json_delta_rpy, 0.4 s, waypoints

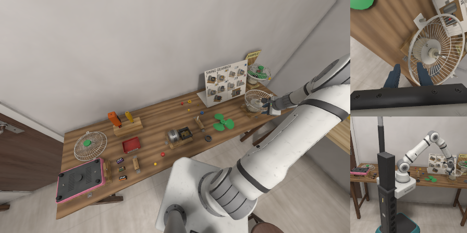R 638 -266 164, 44 2 -90, 90 7 44, 36. Base. Head 17 56. Camera -9 171 795, 54 17 -82, 30 -96 0

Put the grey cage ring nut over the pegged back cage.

{"arm": {"position": {"x": -103.7, "y": 116.7, "z": -7.5}, "rotation": {"roll": -4.9, "pitch": 9.9, "yaw": 21.4}, "grip": 0.64}, "base": {"forward": 0.1, "left": 0.0, "turn_left": 0.0}}
